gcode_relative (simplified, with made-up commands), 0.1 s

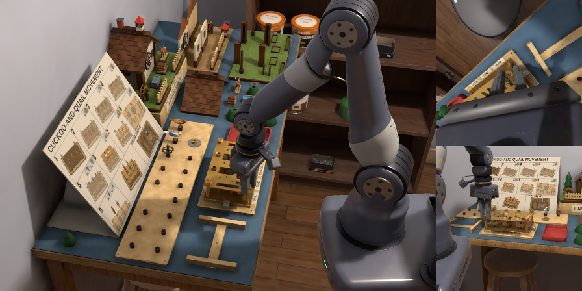R 343 -130 83, -1 -1 -100, 59 80 -1, 21. Camera 461 956 1160, -3 -76 -65, -100 3 0

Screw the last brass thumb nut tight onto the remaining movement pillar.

G91 G1 X0.2 Y0.0 Z0.4 A0.0 B0.0 C-12.0 S10.7
